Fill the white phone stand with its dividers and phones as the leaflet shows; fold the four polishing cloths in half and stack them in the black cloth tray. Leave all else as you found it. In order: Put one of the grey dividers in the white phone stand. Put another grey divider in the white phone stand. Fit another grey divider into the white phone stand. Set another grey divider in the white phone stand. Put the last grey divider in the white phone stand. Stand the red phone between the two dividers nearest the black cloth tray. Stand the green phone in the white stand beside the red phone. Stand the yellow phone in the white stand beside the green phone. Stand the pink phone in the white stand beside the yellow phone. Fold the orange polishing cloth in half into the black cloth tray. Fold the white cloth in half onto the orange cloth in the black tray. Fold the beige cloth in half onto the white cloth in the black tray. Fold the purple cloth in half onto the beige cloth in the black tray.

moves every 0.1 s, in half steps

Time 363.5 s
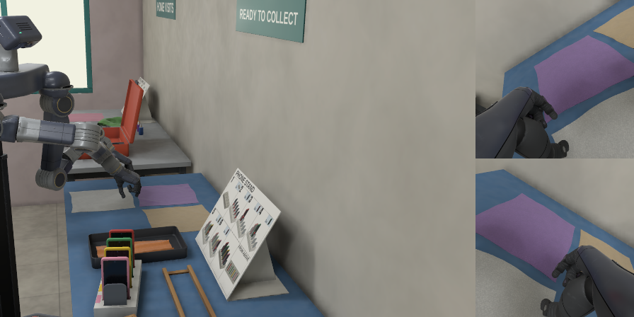C516 R397693764496598517596499529023t515520624i516573625m506543574r490540566l479539560e378611676 L382693811507598484405502470023t515480624i515427625m506457574r490460566l479461560e322673751

R497520500 L494520503
R500520500e497508506 L496520501
R499522499e497506506 L497520500
R497520500 L499522499
R497520500 L499520499
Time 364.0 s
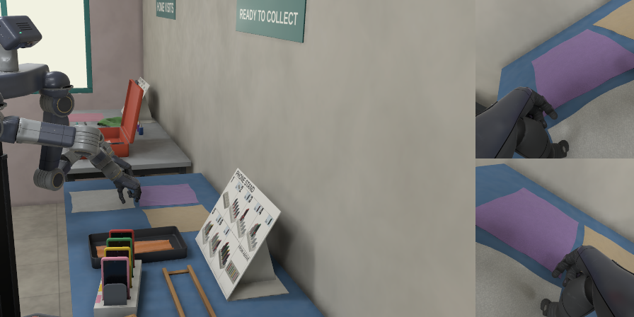C516 R397699764496598517596499529023t515520624i516573625m506543574r490540566l479539560e377614677 L381699811507598484405502470023t515480624i515427625m506457574r490460566l479461560e320672749

R499516499 L499516499
R499510499 L499510499
R499504499 L499504499
hold
hold
R500502500t500504500i499497500 L500504500t500496500i500504500
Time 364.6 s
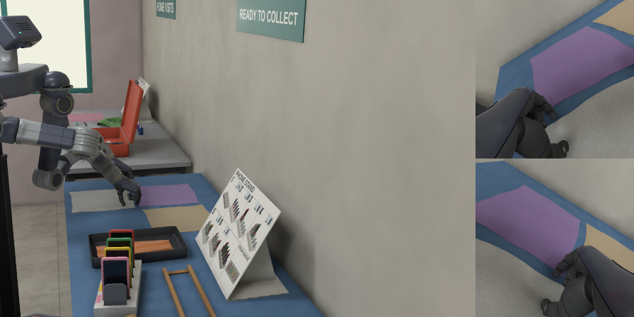C516 R397702764496598517596499529022t515520624i516573625m506543574r490540566l479539560e377616678 L381701811507598484405502470023t515480624i515427625m506457574r490460566l479461560e320672748

R503502500i499496500 L503504500
R504502502 L504502502i500505500
R507502502t500505500i500496500 L507504502t500499500i500505500
R510502502i500495500 L508504503i500505500
R510502502 L507504502t500498500i500505500
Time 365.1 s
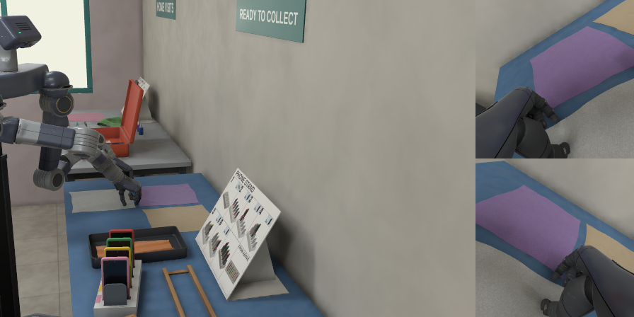C516 R398701765496598517596499530020t515520625i515567625m506543574r490540566l479539560e376616678 L383701812506598484405501470023t515483625i516434625m506457574r490460566l479461560e320672750

R507502502t500507500i500495500 L507504502t500497500i500505500
R508502500i500495500 L507504502t500497500i500505500
R507502502t500508499i500495500 Li500505500
Rt500509499i500495500 L504504502i501505500
R504504502t500509499i500495500 Lt500495499i501505500
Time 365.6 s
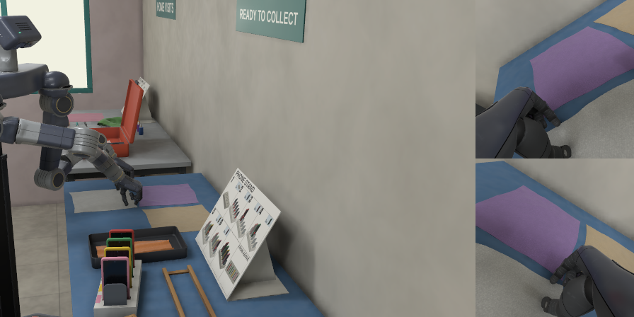C516 R399701765496598517596499530013t515524625i515560626m506543574r490540566l479539560e376616678 L384701812506598484405501470023t515487625i516442626m506457574r490460566l479461560e321672750

Ri500495500 Li501505500
Rt501504499i501494500 Li500505500
Ri501494500 Lt499496500i500505500
Ri501494499 Lt500496500i501506499
R501502499i501494499 Li501506498
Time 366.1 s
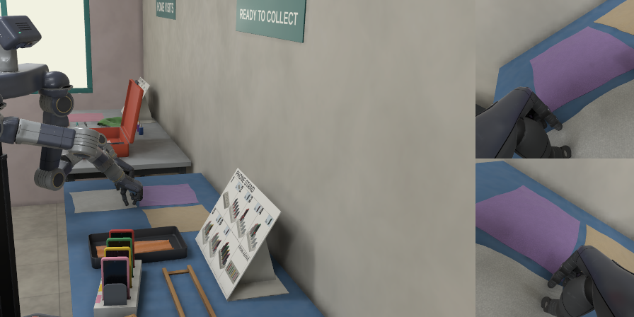C516 R399701765496598517596499529009t515524625i517552625m506543574r490540566l479539560e376616678 L384701812506598484405501470019t515487625i517450625m506457574r490460566l479461560e321672750

Ri501495499 Lt501482498i502513495m500500499r500500499l500500499
Rt500503500 Lt502468493i504522488m500500497r500500497l501500497
Rt500510498i501494498r500500499l500501500 Lt503458487i506528482
Rt501525493i503481491m501500497r500500497l501501498 Lm500500497r500500497l501499497
Rt504538486i506471482l501500497 Lt500504502i498489505m500500502r500500502l500500502
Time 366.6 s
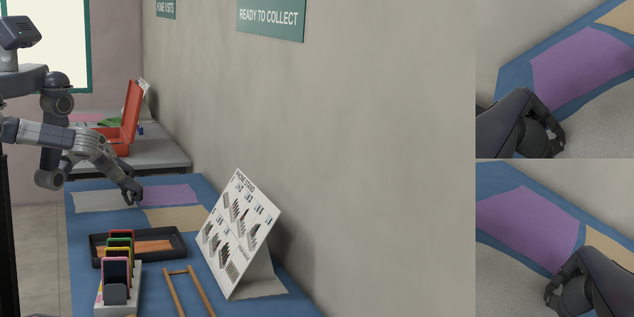C516 R400702765496598517596499529000t515533623i518543623m506543572r490540565l479539559e376616678 L384702812507598484405501470000t514471623i519464619m506457571r490460563l479460557e321672750

Rt504533486i506473482m500500497r500500497l501500497 Lt501496500i498492504
Ri506473482m500500497r500500497l501500497 L497500500t501498501i498490504
R500496500t506532486i506474482m500500497r500500497 L497496500t500495501
R500492500t507532485m500500497r500500497l500500498 L499494499t500495501
Rm500500497r500500497l500500498 Lt500494500
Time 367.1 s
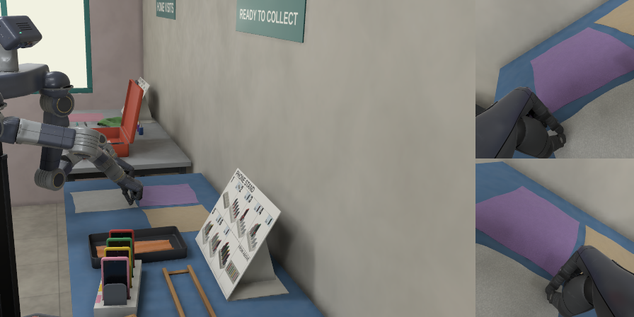C516 R400701765496598517596498529000t511536623i518541622m506543568r490540560l479539554e376616678 L384701812507598484405502470000t515468625i518456623m506457574r490460566l479461559e321672750

Rt508532485m500500497l500500498 Lt500493500
Rm500500497r500501498l500501498 Lt500493500
R496496498499500501500t508516492i502492494m500500497r500501498l500501498 L496496498499500501500t501492500
R494492497498498504500t507508496i501498498m500500497 L493492498498500504500t501493499i499493502
R493488495t506502499i500504502m500500499 L490488498t501502499i498484503
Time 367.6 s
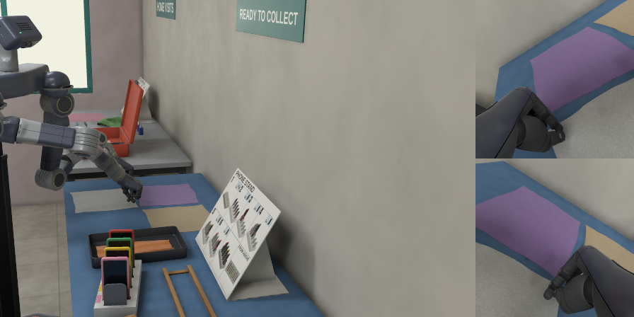C516 R399700765494599516595500530000t510551617i520531616m506543563r490540557l479540552e377615678 L383700812505598483405500470000t515463626i517451625m506457574r490460566l479461559e321672751

R492488494t504488504i498520507m500500505r500499502l501498502 L490488495t501512499i498479502
R492490497t502475507i497534509r500500505l500499505 L490490495t500513499i498480501
R493492498t501473507i497537509m500500509r500500505 L493492498i499485499
Ri498531507l500500503 L496494498i500494499
Rt503490501i499513501m500500505r500500502l500500502 Li500499499
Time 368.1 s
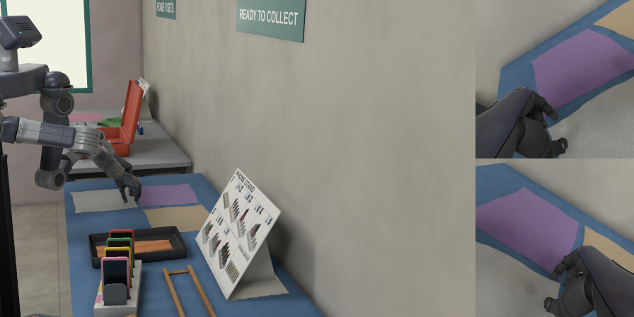C516 R398698764494599516595500530017t511523625i517569625m506543573r491540562l479539557e377614676 L382698811505598483405500470018t515476624i515429626m506457574r490460566l479461559e321672750

Rr500500502 Lt500501500
Ri499502500l500500502
Rt501500500i499500500r500500502
Rt501501500l501500502
Rr499500502
Rt501501500i499499500
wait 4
R497498497
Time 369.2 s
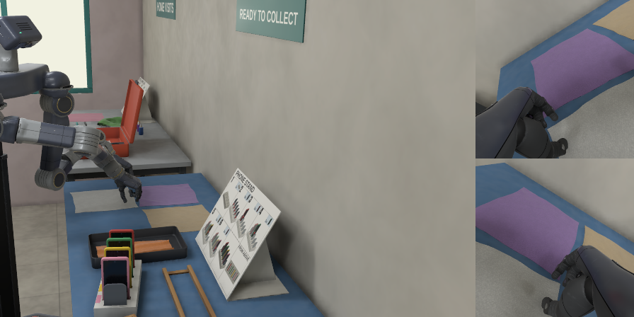C516 R398698764494599516595501530019t514523624i515571625m506543574r490540566l479539560e377614676 L382698811505598483405500470018t515476624i515430625m506457574r490460566l479461559e321672750

hold
hold
R499504499 L496504498
R497510500 L494510497
R494514500 L494512497
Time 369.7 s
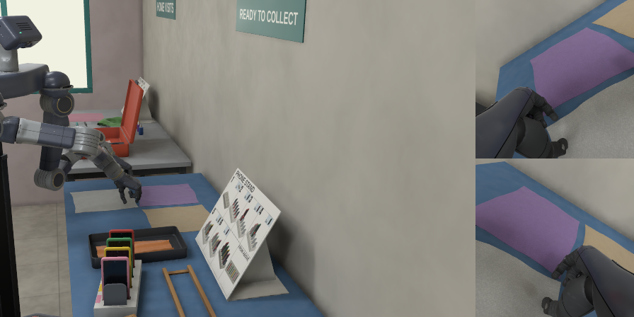C516 R398699764494599516595501530019t514523624i515571625m506543574r490540566l479539560e377614676 L381699811505598483405500470018t515476624i515430625m506457574r490460566l479461559e321672750

R496514501 L496512498
R497512500 L496512498
R499510499 L497510500
R499506499
L497502500
R499504499t501505499i500495499m500500499r500500499l500500499
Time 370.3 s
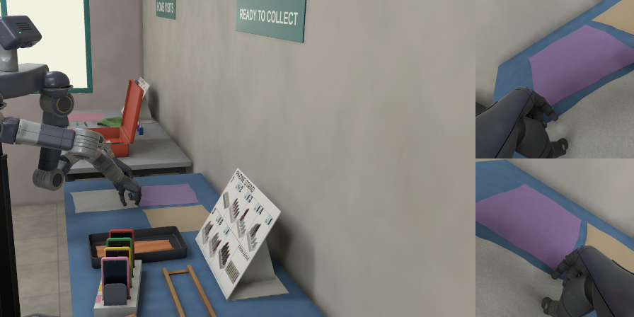C516 R398702764495598516595500530018t514523624i515570625m506543574r490540566l479539560e376616677 L381701811505598483405500470018t515477624i515430625m506457574r490460566l479461559e320672749

Rt501509498i501492498m500500497r500500497l500500497
Rl501500497
Rt501506499m500500497r500500497 Li499499500
Rt500502500i500498500m500500497r500500497l501501497
Rt500503500i500498500m500500497 Lt500498500i500502500
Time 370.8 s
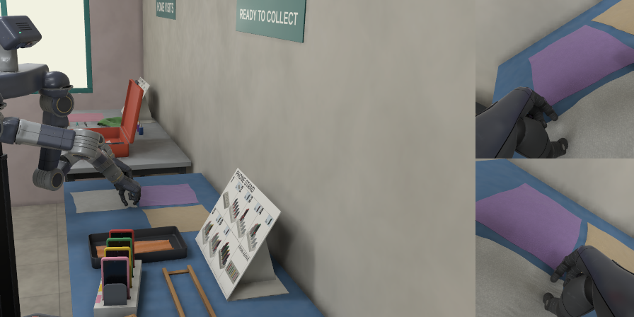C516 R398702764494598516595501530009t515529623i516563623m506543570r490540562l479539556e376617677 L381701811505598483404500470018t515476624i515430625m506457574r490460566l479461559e320672749

R501502501t501508499i501494499m500500497r500500497l500500498 L500502500t501492498i501508498m500500499r500499499l500500499
R503502500t501513497i501489497m500500497r500501497l500500498 L503502500t501483496i502517496m500500497r500500497l500500497
R506502500t501514496i501490497m500500497l500500498 L504502502t503473491i504525491m500500497
Rt501512496i501490497m500500497r500501498l500501498 L504500502t503472489i504525489m500500497r500500497l501499497
R501498501t499489504i498511504m500500503r500500503l500500502 L503500500t502483493i503515493m500500497r500500497l501499498
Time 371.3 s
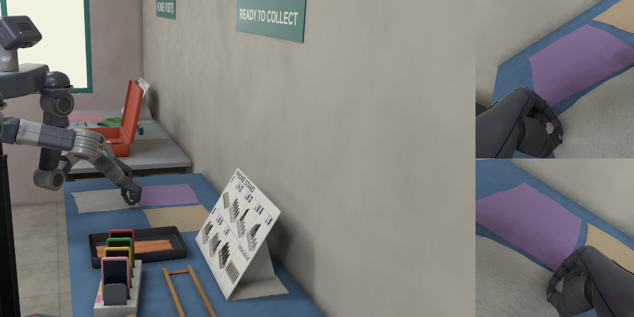C516 R399702764494599516595501530000t516541620i517553621m507543565r490541558l478540553e376617677 L382702811505598483405500470000t517458619i518448620m506457571r490460563l479461556e320672749

R501498501t499490504i498511504m500500509r500499508l500499507 L503500500t499513505i497487505m500500503r500500502l500500502
Rt499497502i499504502m500501508r500500506l501499506e500496506 Lt499508504i498491504r500500504l500501504
R501502499t499495502i499504502m500500502r500500502l501499503 L501498499t500497500i500502500m500500501r500499501l500500501
Rt499495502m499501502r500500502l500500501 L500500500t499506502i499495502m500500502r500500502l500500502
Rt499494501i499505501l500500501 Lt499508502i499494502
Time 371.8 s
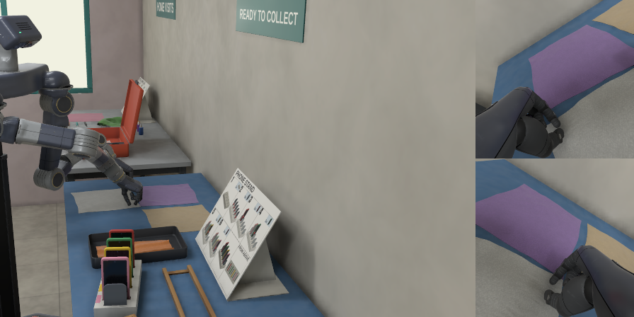C516 R399702765494598516595500530002t515534624i516560625m506543572r490540565l479539559e376616678 L383702811505598483405500470000t516461622i516444623m507457572r490460564l479461558e320672750

Ri499505501 Lt499509502i499493502
Rt499494501i499505501m500500501 Lt499507502i499495502
Rt499494501 Lt499506501i499495501
R499500499i499505501 L499500499i499495501
R499498499i499505501 L499498499t499506501
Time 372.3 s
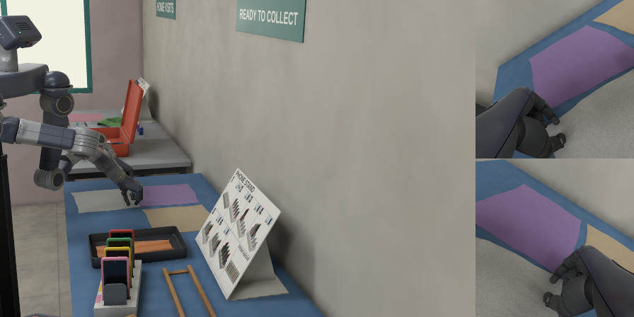C516 R399701765494598516595500530006t515531624i515562625m506544574r490540566l479539560e376616678 L383701811505598483405500470006t515468624i515438625m507457575r490460566l479461560e321672750

R499496499i499505501 L499494499
R499492499t500491500i499511501 L499492499t500509500i499491500
R499490499t500493500i499509500 L497490500t501505500i500494500
R497492500t500497499i500504499 L497490500
R497494500502500496500t500496500i500504499 L496492498502500496500t500504500i500495500
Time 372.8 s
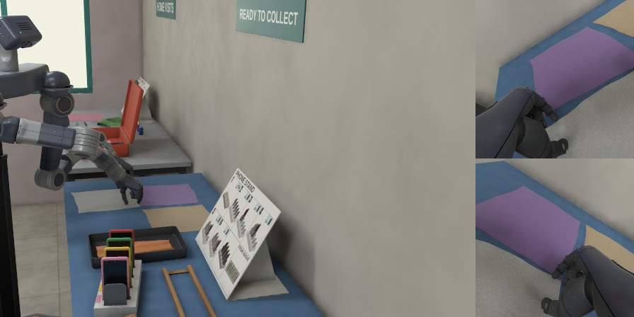C516 R399700765495599516595500530020t515523624i515571626m506544575r490540566l479539560e377615677 L383699811505598483405500470019t515477625i515430626m507457575r490460566l479461560e321672750

R496494498503500492500 L494494497503500492500
R496494496503500489500t500491500i500508500 L492496497505500490500t500509500i500491500
R496494498503500489500t500495500i500504500e501494501 L493496498502500490500t500504500i500497500
R497496500503500492500t500491500i500508500 L494496497502500490500t500509500i500491500
R496496501502500493500i500506500 L494498497503500492500
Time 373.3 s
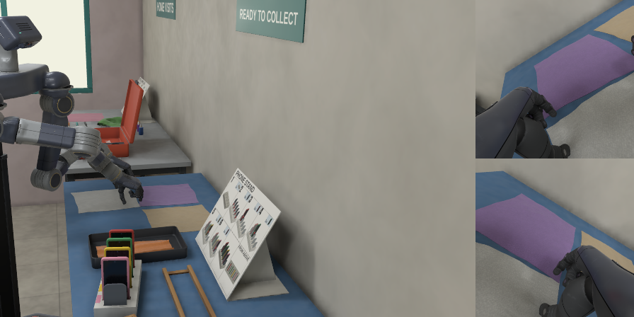C516 R399698765503598519595491530035t514512625i515581625m506544575r490540566l479539560e377615677 L382698811514598486405509470034t515487625i515419626m506457575r490460566l479461560e318672747

R496496498502502493500t501495500 L494496497503500494500
L496496498502500496500
R497500500501500499500
hold
R499500499
L499500499
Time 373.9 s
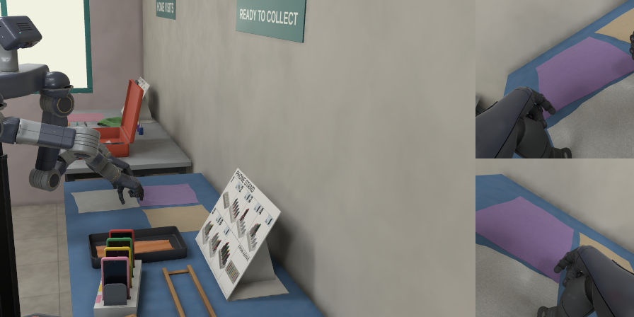C516 R399698765506598520595488529039t515509625i515584625m506544575r490540566l479539560e377615677 L381698811516598487405512470039t515490625i515416626m506457575r490460566l479461560e317671745

R499500499 L499502499
R501504501 L499506501
R503510503 L499508501
R501510501 L500508500
R500506500 L499508499
